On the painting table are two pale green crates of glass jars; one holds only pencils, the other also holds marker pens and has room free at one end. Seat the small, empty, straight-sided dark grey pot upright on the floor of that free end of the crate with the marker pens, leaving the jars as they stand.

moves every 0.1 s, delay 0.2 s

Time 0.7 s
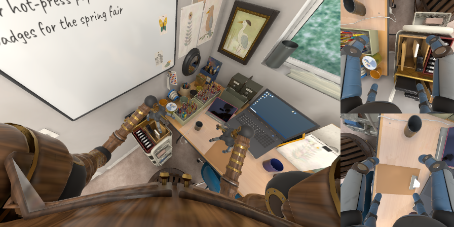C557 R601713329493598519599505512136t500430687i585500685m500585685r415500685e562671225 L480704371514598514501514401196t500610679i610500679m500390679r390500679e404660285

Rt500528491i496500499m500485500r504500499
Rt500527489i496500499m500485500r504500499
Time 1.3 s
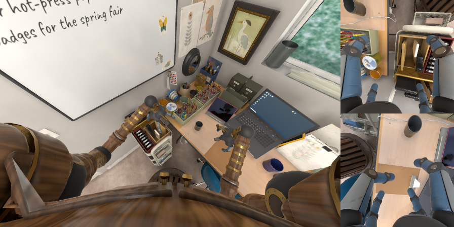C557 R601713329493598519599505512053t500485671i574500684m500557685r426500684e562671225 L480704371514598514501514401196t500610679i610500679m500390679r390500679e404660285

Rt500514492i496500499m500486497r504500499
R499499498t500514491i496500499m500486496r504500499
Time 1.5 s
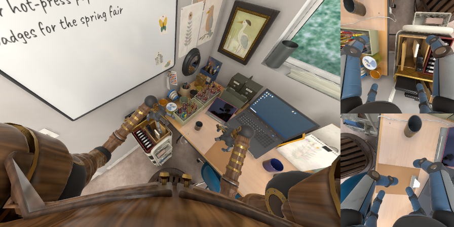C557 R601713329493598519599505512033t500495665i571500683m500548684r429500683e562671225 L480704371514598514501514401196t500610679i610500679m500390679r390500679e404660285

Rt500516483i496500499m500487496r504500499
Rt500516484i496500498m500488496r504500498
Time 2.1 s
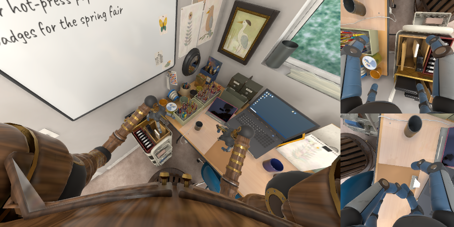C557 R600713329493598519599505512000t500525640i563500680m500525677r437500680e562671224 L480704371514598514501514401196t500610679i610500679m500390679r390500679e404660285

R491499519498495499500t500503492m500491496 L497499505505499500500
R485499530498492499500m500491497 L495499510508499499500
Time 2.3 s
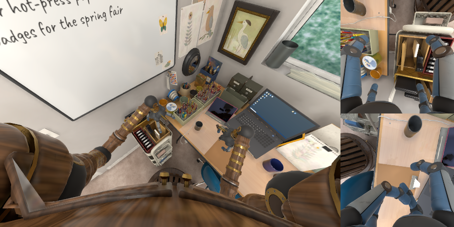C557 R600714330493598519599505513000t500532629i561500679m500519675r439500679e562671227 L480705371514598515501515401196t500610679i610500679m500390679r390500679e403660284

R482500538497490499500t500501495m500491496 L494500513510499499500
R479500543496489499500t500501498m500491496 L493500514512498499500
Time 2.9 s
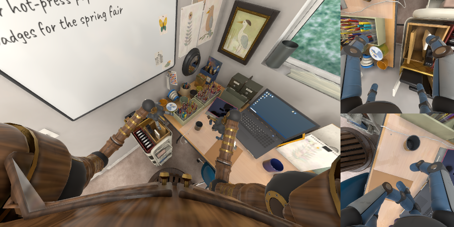C557 R588715354492599509594505535000t500534622i560500679m500508671r440500679e564672254 L476705381515592537505536407196t500610679i610500679m500390679r390500679e400661276

R480515543497488499500m500491495 L493500515513499499500
R481523540497488499500m500491495 L493500515513499499500
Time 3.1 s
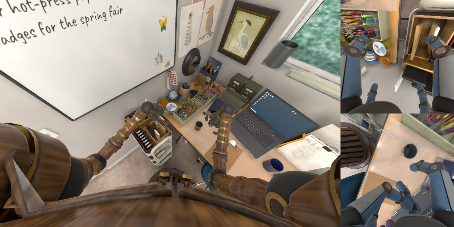C557 R583717365492600505590505544000t500534621i560500679m500508671r440500679e564670265 L474705385514588545506545411196t500610679i610500679m500390679r390500679e398661273

R484529534497488499500m500491495 L493500515513498499500
R488532524498489499500 L494500513511498499500
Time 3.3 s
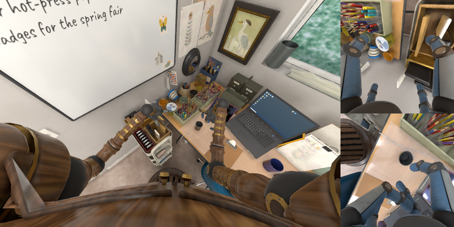C557 R579721374493600501585506552000t500534621i560500679m500507670r440500679e564667274 L473705389514583554507553416196t500610679i610500679m500390679r390500679e397661271

R493531514499492499500m500491495 L495500510509499499500
R498526505500494499500 L497500507507499500500
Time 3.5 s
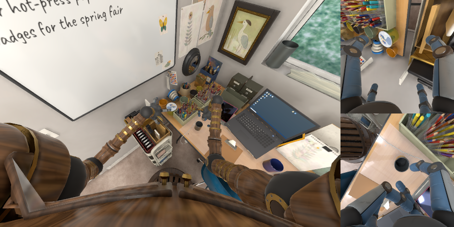C557 R576728381493600497580507559000t500534621i560500679m500507670r440500679e563665281 L471705392514578561509561421196t500610679i610500679m500390679r390500679e396661268

R500519500500496499500 L497499504505499500500
R500511499 L499499502504500500500
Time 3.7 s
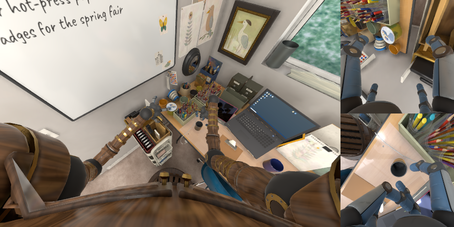C558 R574735384494600495577508564000t500534621i560500679m500507670r440500679e563664283 L470705395514574566510565425196t500610679i610500679m500390679r390500679e396661267

R500506499 L499499501
hold
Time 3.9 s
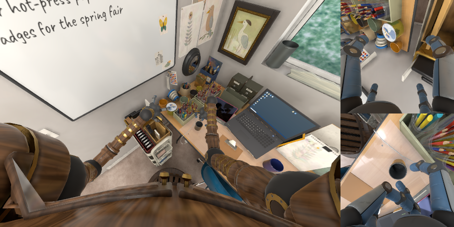C557 R574738384495600494575507566000t500534621i560500679m500507670r440500679e563664284 L470705396513572568510568427196t500610679i610500679m500390679r390500679e395661266

Rt500500502m500491495
Rt500500501
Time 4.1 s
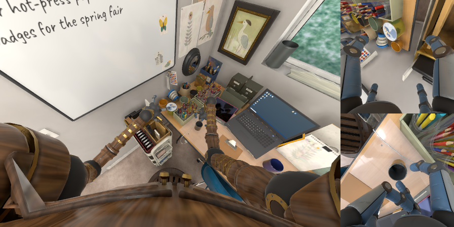C557 R574739384495600495575507565000t500534620i560500679m500507670r440500679e563664284 L470704397513571569510569428196t500610679i610500679m500390679r390500679e395661266

hold
Rm500491495
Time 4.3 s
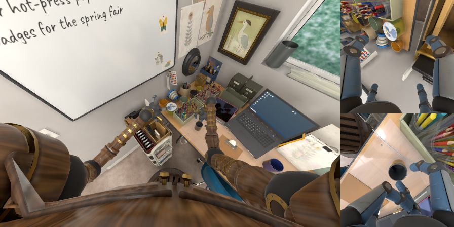C557 R574739384495600495575507565000t500533621i560500679m500506670r440500679e563664284 L470704397513571569510569428196t500610679i610500679m500390679r390500679e395661266

Rt500501501m500491495
L501499498
Rm500491495
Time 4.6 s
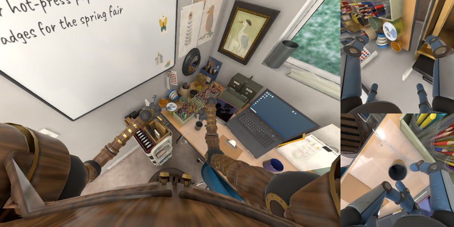C557 R574739384495600495575507565000t500533621i560500679m500506670r440500679e563664284 L470704397513571569510569428196t500610679i610500679m500390679r390500679e395661266

hold
hold
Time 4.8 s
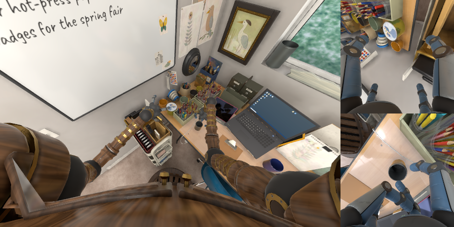C557 R574739384495600495575507565000t500533620i560500679m500506670r440500679e563664284 L470704396513571569510569428196t500610679i610500679m500390679r390500679e395661266

hold
R500508499
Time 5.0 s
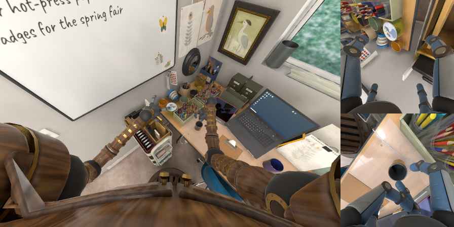C557 R574739384495600495575507565000t500533621i560500679m500505670r440500679e563664284 L470704396513571569510569428196t500610679i610500679m500390679r390500679e395661266

R499518499
R499522499501500501500
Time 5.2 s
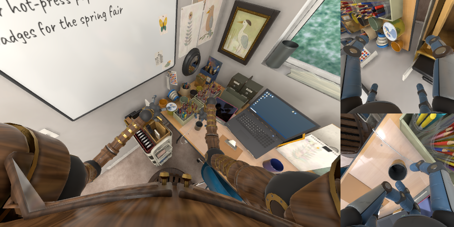C557 R574740384495600495575507565000t500533621i560500679m500505670r440500679e563664284 L470704396513571569510569428196t500610679i610500679m500390679r390500679e395661266

R499522499
R499519498
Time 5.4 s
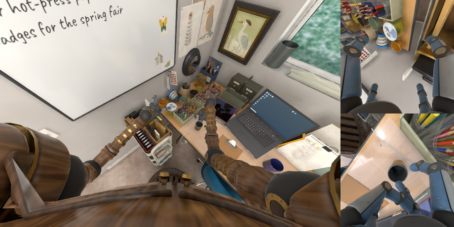C557 R574745384495600495575507565000t500533620i560500679m500505670r440500679e563664284 L470704396513571569510569428196t500610679i610500679m500390679r390500679e395661266

R500513498
R500508499
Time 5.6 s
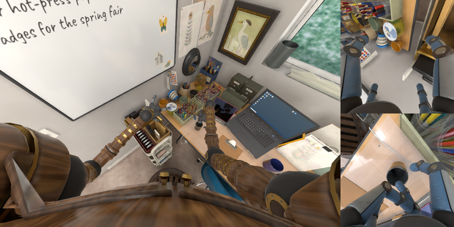C557 R574750384494600495575508565000t500533621i560500679m500505670r440500679e563664285 L470704396513571569510569428196t500610679i610500679m500390679r390500679e395661266

R500504499
R500502499
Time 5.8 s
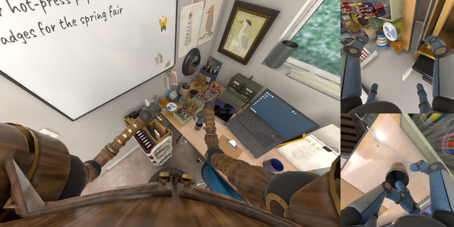C557 R574752384494600495575507565000t500533621i560500679m500505670r440500679e563664285 L470704396513571569510569428196t500610679i610500679m500390679r390500679e395661266

hold
hold
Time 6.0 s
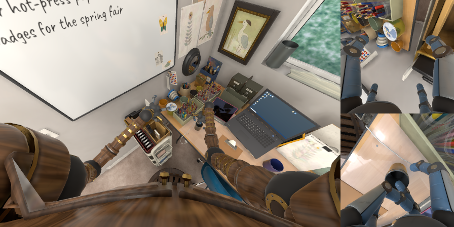C557 R574753384494600496575507565000t500533620i560500679m500505670r440500679e563664285 L470704396513571569510569428196t500610679i610500679m500390679r390500679e395661266

Rt500501502
Ri491500501r509500501
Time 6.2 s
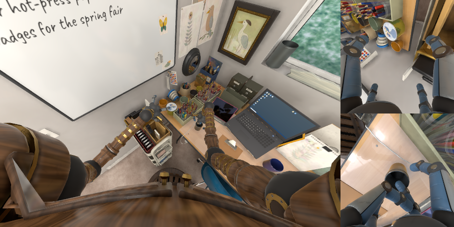C557 R574753384494600496575507565000t500533620i560500679m500505670r440500679e563664285 L470704396513571569510569428196t500610679i610500679m500390679r390500679e395661266

Ri494500502r506500502
Ri494500502r506500502
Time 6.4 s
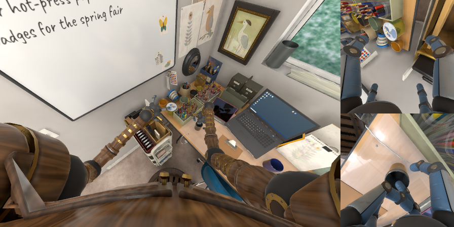C557 R574753384494600496575507565000t500533621i560500679m500505670r440500679e563664285 L470704396513571569510569428196t500610679i610500679m500390679r390500679e395661266

Ri494500502r506500502
Ri494500502r506500502
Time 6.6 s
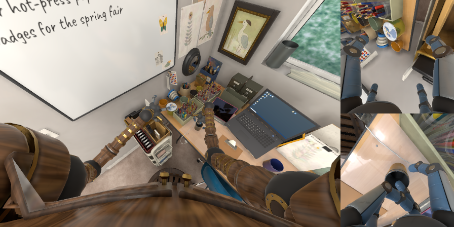C557 R574753384494600496575507565000t500533620i554500680m500505670r446500680e563664285 L470704396513571569510569428196t500610679i610500679m500390679r390500679e395661266

Ri494500502r506500502
Ri494500501r506500501
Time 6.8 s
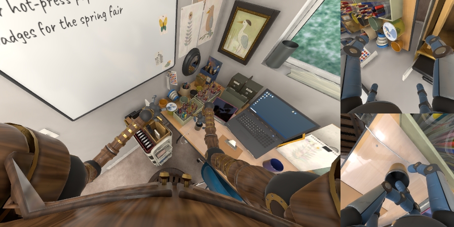C557 R574753384494600496575507565000t500534620i551500682m500505670r449500682e563664285 L470704396513571569510569428196t500610679i610500679m500390679r390500679e395661266

Ri494500501r506500501
Ri494500501r506500501
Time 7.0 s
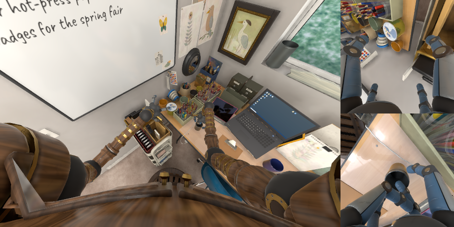C557 R574753384494600496575507565000t500533620i548500683m500505670r452500683e563664285 L470704396513571569510569428196t500610679i610500679m500390679r390500679e395661266

Ri494500501r506500501
Ri494500501r506500501
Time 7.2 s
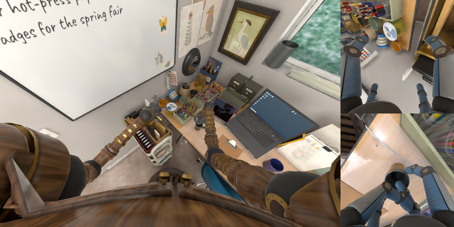C557 R574753384494600496575507565000t500533621i544500683m500505670r455500684e563664285 L470704396513571569510569428196t500610679i610500679m500390679r390500679e395661266

Ri494500501r506500501
hold
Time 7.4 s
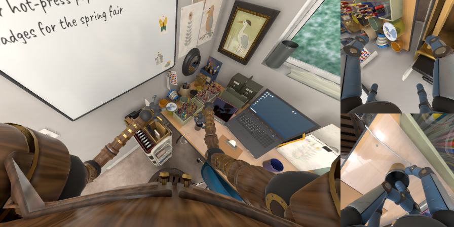C557 R574753384494600496575507565000t500533620i543500685m500505670r456500685e563664285 L470704396513571569510569428196t500610679i610500679m500390679r390500679e395661266

Ri493500500r507500500
Ri491500499r509500499
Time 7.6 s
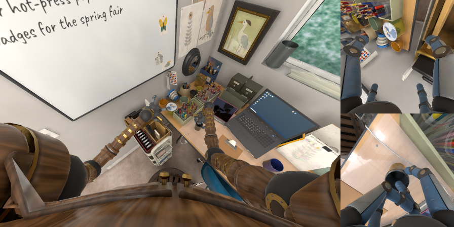C557 R574753384494600496575507565000t500534620i542500686m500505670r456500686e563664285 L470704396513571569510569428196t500610679i610500679m500390679r390500679e395661266

hold
hold
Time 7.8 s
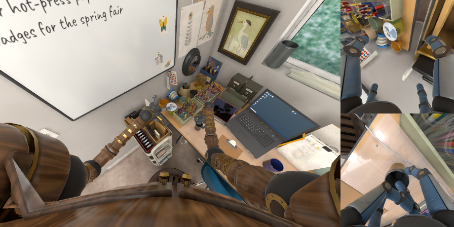C557 R574753384494600496575507565000t500533621i542500687m500505670r456500687e563664285 L470704396513571569510569428196t500610679i610500679m500390679r390500679e395661266

hold
R500495498
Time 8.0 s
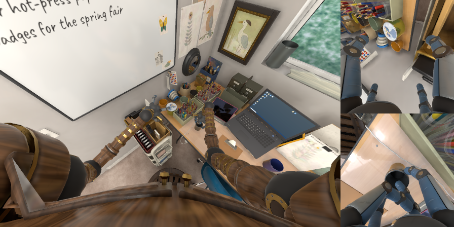C557 R574753384494600496575507565000t500533620i541500687m500505670r456500687e563664285 L470704396513571569510569428196t500610679i610500679m500390679r390500679e395661266

R500488498
R501476500
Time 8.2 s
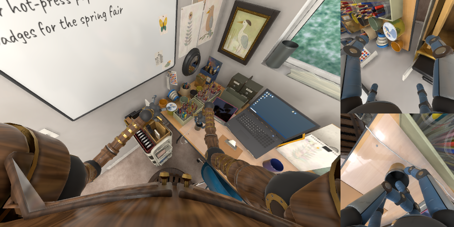C557 R574752384494600496575507565000t500534620i542500687m500505670r456500687e563664285 L470705396513571569510569428196t500610679i610500679m500390679r390500679e395661266

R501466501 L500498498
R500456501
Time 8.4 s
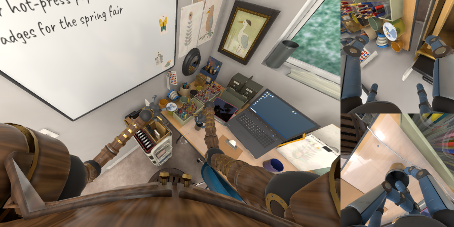C558 R574748384494600496575507565000t500533621i542500687m500505670r456500687e563664283 L470704396513571569510569428196t500610679i610500679m500390679r390500679e395661266

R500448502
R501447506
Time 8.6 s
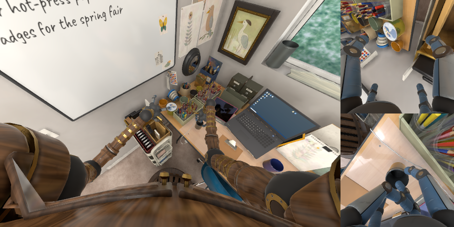C557 R573739384494600496575507565000t500533620i538500686m500505670r460500687e563664283 L470704396513571569510569428196t500610679i610500679m500390679r390500679e395661266

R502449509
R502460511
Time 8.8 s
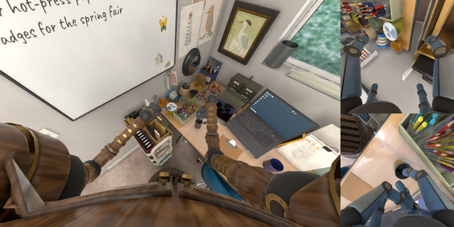C557 R574727386494600497575506565000t500533620i534500685m500505670r464500686e563664284 L470704396513571569510569428196t500610679i610500679m500390679r390500679e395661266

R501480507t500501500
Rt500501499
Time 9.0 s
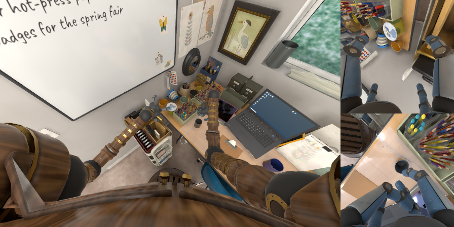C557 R574718388494600497575506565000t500533621i533500685m500505670r465500686e563662288 L470704396513571569510569428196t500610679i610500679m500390679r390500679e395661266

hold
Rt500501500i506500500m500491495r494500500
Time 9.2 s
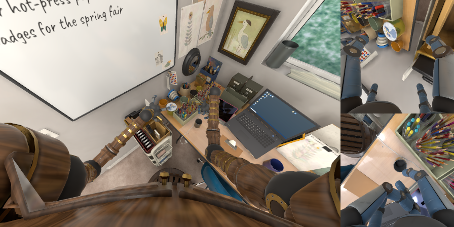C558 R574717388494600496575507565000t500533621i533500685m500505670r465500686e563662289 L470704396513571569510569428196t500610679i610500679m500390679r390500679e395661266

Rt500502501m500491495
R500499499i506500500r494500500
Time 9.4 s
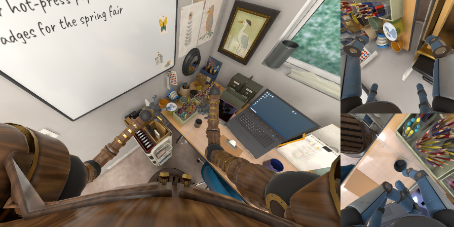C557 R574717388494600496575507565000t500533620i534500685m500504669r464500685e563662289 L470704396513571569510569428196t500610679i610500679m500390679r390500679e395661266

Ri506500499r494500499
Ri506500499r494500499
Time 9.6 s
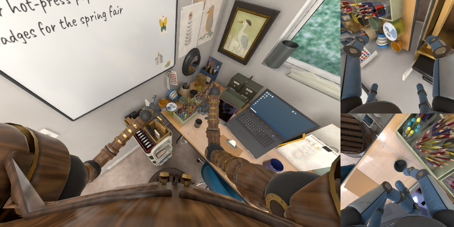C557 R574716389494600496575507565000t500533620i539500685m500505669r459500685e563662289 L470704396513571569510569428196t500610679i610500679m500390679r390500679e395661266

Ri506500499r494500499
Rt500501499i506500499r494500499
